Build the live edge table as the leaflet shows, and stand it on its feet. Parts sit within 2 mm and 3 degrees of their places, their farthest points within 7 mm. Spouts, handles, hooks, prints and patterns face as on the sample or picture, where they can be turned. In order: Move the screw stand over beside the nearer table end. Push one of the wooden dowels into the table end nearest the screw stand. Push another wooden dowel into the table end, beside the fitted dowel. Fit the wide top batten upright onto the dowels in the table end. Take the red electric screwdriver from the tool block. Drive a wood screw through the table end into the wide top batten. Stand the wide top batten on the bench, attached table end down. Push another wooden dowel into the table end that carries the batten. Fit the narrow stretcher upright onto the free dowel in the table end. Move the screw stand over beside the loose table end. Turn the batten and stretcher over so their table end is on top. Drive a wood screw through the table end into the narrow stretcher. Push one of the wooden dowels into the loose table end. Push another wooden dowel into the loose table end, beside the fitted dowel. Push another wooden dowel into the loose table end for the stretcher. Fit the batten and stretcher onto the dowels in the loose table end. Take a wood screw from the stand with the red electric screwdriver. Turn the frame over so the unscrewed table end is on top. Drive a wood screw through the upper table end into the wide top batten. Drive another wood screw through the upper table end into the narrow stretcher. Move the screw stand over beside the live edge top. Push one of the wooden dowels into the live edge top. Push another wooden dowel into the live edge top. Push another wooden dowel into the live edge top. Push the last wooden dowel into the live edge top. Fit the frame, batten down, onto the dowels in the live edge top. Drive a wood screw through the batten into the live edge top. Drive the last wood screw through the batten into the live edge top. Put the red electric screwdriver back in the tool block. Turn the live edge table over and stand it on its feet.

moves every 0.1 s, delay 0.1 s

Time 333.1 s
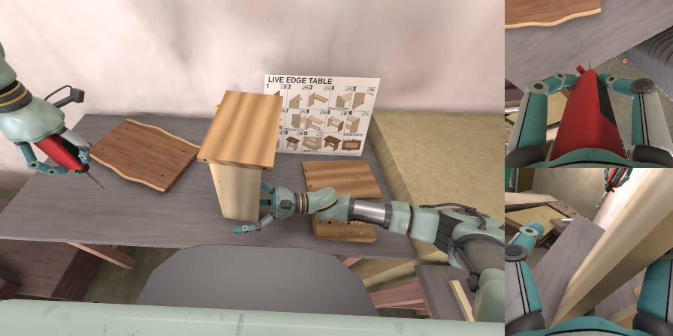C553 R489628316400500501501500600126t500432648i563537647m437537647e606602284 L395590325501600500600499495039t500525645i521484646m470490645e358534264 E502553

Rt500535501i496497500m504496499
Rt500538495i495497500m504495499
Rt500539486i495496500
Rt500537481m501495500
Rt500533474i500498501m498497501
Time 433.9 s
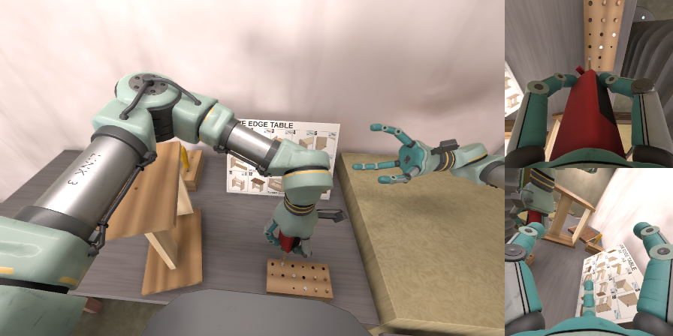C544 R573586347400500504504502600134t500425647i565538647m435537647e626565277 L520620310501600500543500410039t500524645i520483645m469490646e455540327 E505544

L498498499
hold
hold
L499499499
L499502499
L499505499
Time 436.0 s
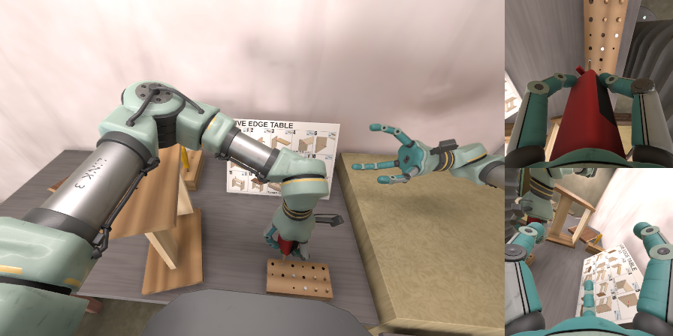C544 R573586347400500504504501600134t500425647i565538647m435537647e626565277 L521625310502600500543499410039t500525645i520483645m469490646e455544327 E505544

L499489499
L499484499
L498481498
L498479498
L498475498
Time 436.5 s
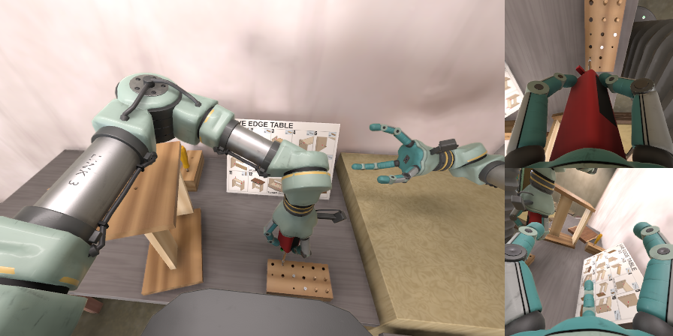C544 R573586347400500504504501600134t500425647i565538647m435537647e626565277 L520619310501600500543500410039t500525645i520483645m469490646e454540326 E505544

L497470499
L494461500500498500500
L491452500500496500500
L486443500500493500500
L482436501500491500500
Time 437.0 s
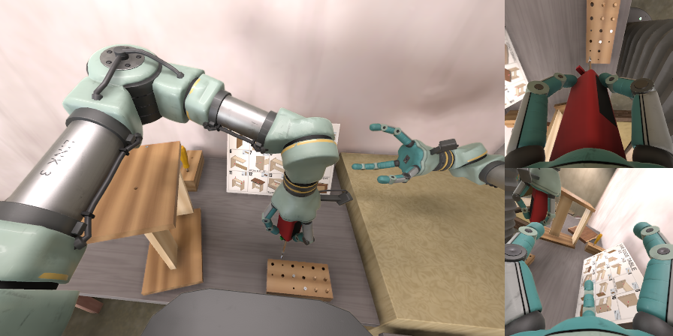C544 R573586347400500504504501600134t500425647i565538647m435537647e626565277 L518601310501600500547500412039t500525645i520483645m469490646e449527324 E505544

L480431501500490500500
L479429501500490500500
L479429501500489500500
L478429502500489500500
L478429501500489500500
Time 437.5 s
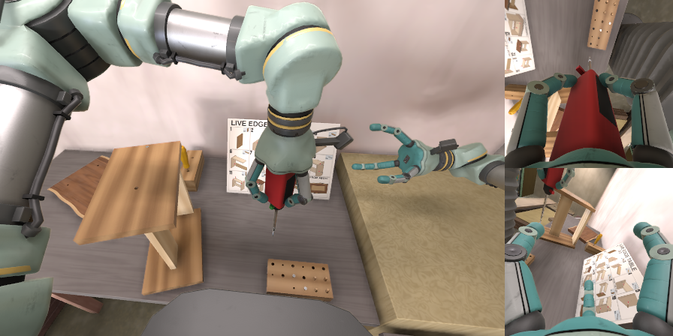C544 R573586347400500504504501600134t500425647i565538647m435537647e626565277 L508566312502600501562500422039t500525645i520483645m469490646e437507316 E505544

L478429501500489500500
L475433501500487500500
L470441502499485501500
L460454504500480501500
L450467506500475501500
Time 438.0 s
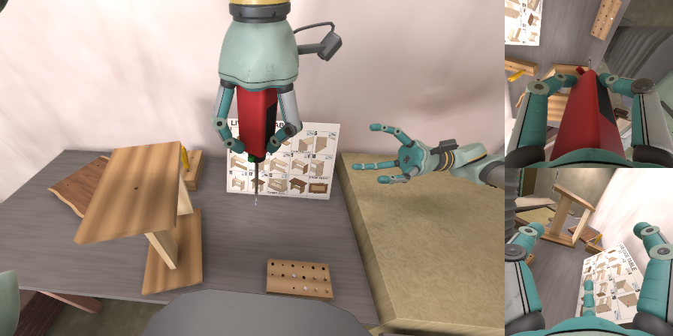C544 R573586348400500504504501600134t500425647i565538647m435537647e626565277 L494540314501600501580500440039t500525645i520483645m469490646e426493304 E505544

L439481507500469500500
L431491507500466500500
L427496508500463500500
L427498508500462501500
L428498508500462501500
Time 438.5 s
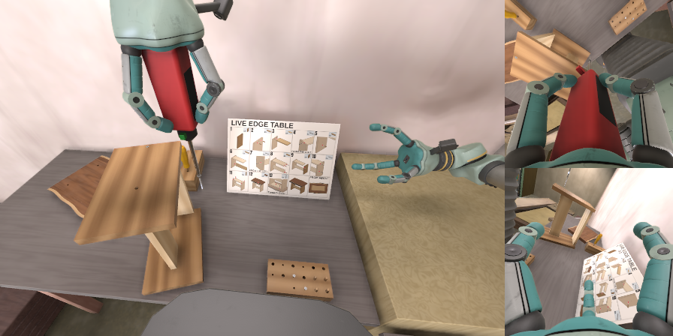C544 R573586347400500504504501600134t500425647i565538647m435537647e627565277 L466536317501600501599499486039t500524645i520483645m469490646e401495293 E505544

L430498507500463501500
L435498507501466501500
L443499506501471501500
L458499504500478501500
L472498503500485501500
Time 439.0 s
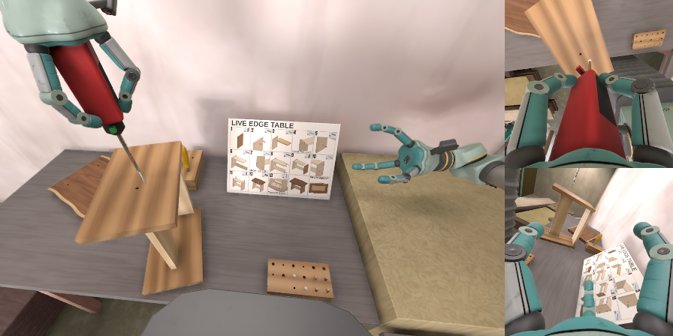C544 R573586348400500504504501600134t500425647i565538647m435537647e627565278 L438537321500600501593499536039t500524645i520483645m469490646e383501281 E505544

L486498501
L495498500501497501500
hold
hold
hold
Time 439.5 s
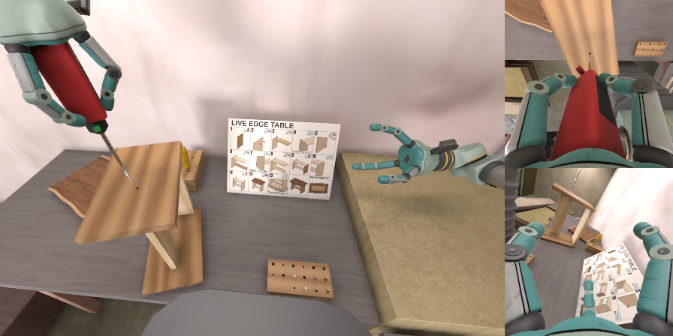C544 R573586348400500504504501600134t500425647i565538647m435537647e627565277 L434537321499600502590500543039t500524645i520483645m469490646e382501280 E505544

hold
hold
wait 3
L500501499
L500505499
L500509500
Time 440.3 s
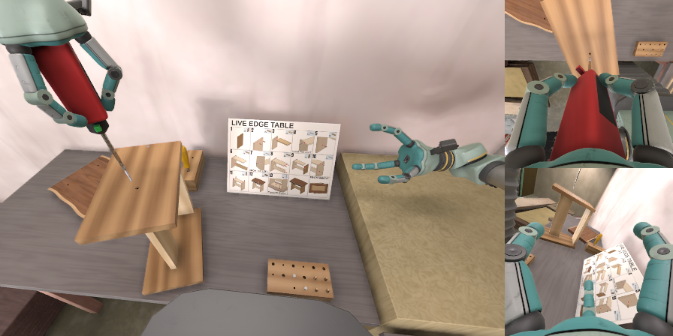C544 R573586348400500504504501600134t500425647i565538647m435537647e627565277 L435538322499600502590500543039t500524645i520483645m469490646e381502280 E505544

L500511500
L500511500
L499509499500500499500
L499506498
L499503498
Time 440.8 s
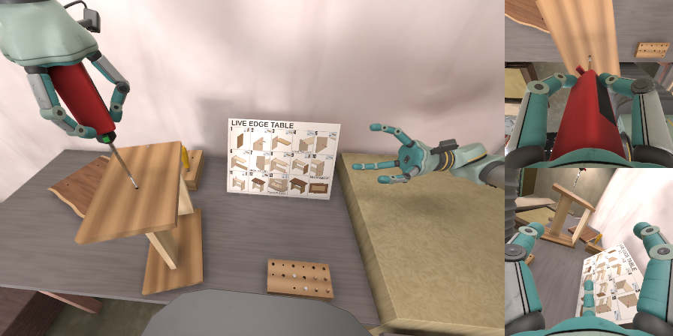C544 R573586348400500504504501600134t500425647i565538647m435537647e627565277 L435543322500600502590499543039t500524645i520483645m469490646e380505281 E505544

L500501498
hold
hold
hold
L500500499
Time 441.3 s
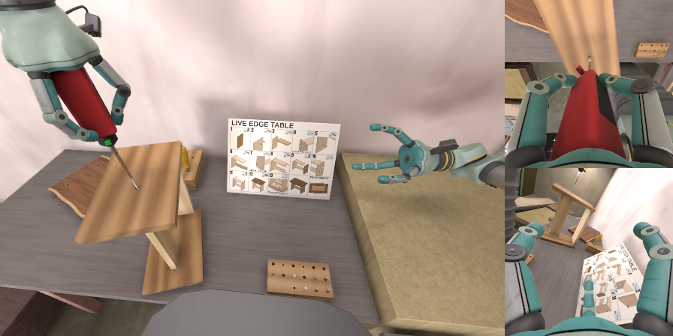C544 R573586348400500504504501600134t500425647i565538647m435537647e627565277 L435544322500600502591499543039t500524645i520483645m469490646e380506282 E505544

L500502499
L499505498
L499506498
L499507498
L500506499
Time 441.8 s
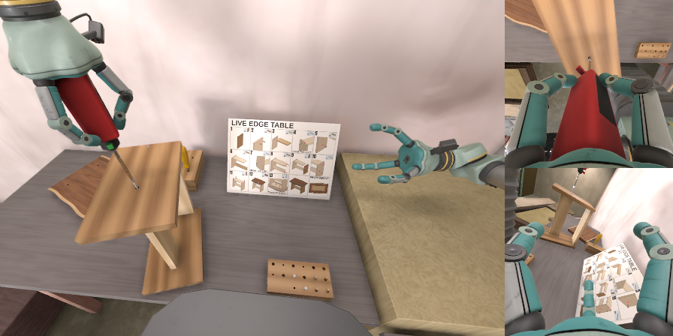C544 R573586348400500504504501600134t500425647i565538647m435537647e627565277 L435547322500600502590499543039t500524645i520483645m469490646e379507282 E505544

L500505498
L500504498
L499505498
L499506499
hold
